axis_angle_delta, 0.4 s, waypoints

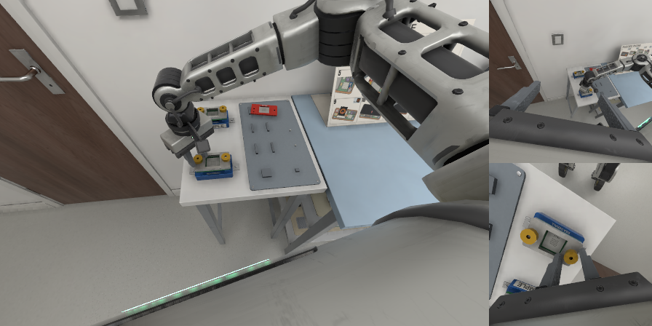R 422 17 926, 0 0 -100, -52 86 0, 33. L 259 258 1410, 71 -40 -58, -55 -83 -10, 110. Base. Head -17 56. Camera 108 -21 1329, 53 -17 -83, -30 -95 0

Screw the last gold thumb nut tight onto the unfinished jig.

right position: 0.0 0.0 0.0; rotation: 0.00 0.00 1.00 31.0; gripper: 0.0
left position: 0.0 0.0 0.0
base: 0.0 0.0 0.0
